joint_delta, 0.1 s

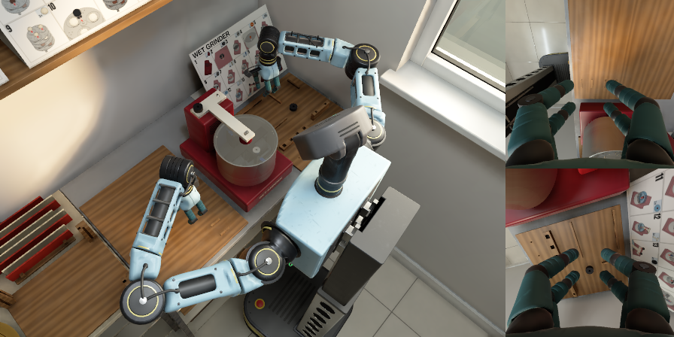R joints 101 62 -96 91 95 -92 48, 504 -344 220, 0 0 -100, 94 -33 0, 29, tips 19 -22 131, 19 23 131, -19 23 131, -19 -23 131. L joints 109 65 -91 129 -74 97 61, 358 208 269, 0 0 -100, 100 -9 0, 43, tips 19 30 131, 19 -29 131, -19 -29 131, -19 29 131. Torso joints 751. Base. Camera -90 482 1311, 32 -41 -85, -78 -63 1

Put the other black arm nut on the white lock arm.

R460574472513474559233499t500500500i500500500m500501500r500500500 L500499500499500501500499t500501500i500500500m500500500r500500500 B500500500
